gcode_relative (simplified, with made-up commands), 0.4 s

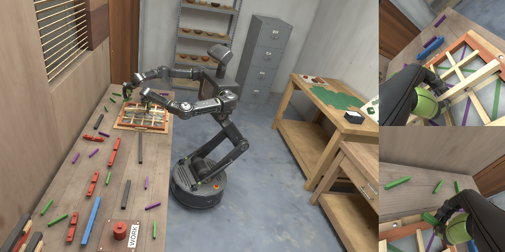R 632 -229 94, 0 0 -100, 47 -88 0, 6, tips 15 35 124, 24 56 125, 7 55 126, -10 42 56, -22 42 51. L 506 -83 66, 1 -2 -100, 34 94 -1, 8, tips 16 -34 124, 24 -57 126, 7 -57 126, -10 -43 56, -22 -42 51. Base. Camera 901 1420 984, -37 -75 -54, -92 35 14

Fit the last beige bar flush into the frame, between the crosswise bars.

T1 G91 G1 X0.0 Y0.0 Z0.0 A0.0 B0.0 C0.0 S0.0
T2 G91 G1 X1.0 Y0.0 Z-10.9 A-1.0 B0.6 C-0.5 S0.0
